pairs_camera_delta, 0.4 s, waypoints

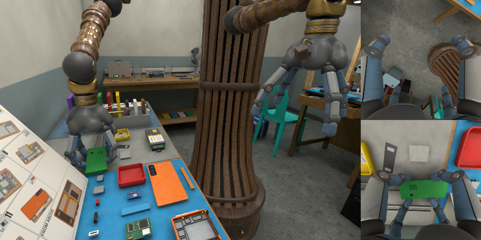R -278 118 594, -2 93 38, -41 34 -85, 81, tips 0 -50 178, 50 -2 178, -2 51 178, -52 3 178. L 309 -24 469, -2 93 38, -100 -2 1, 195, tips 0 110 179, 110 0 179, 0 -110 179, -110 0 179. Base. Camera 362, 2 -93 -37

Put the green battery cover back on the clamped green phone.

R: position x=+30 y=-39 z=+13 rotation rx=-0.6 ry=+0.5 rz=+0.1 grip=-15 thumb thumb_x=+0 thumb_y=+8 thumb_z=-3 index index_x=-10 index_y=+6 index_z=-3 middle middle_x=+6 middle_y=-11 middle_z=-3 ring ring_x=+14 ring_y=-8 ring_z=-4 | L: position x=+0 y=+0 z=+0 | base forward=+0 left=+0 turn_left=+0.0
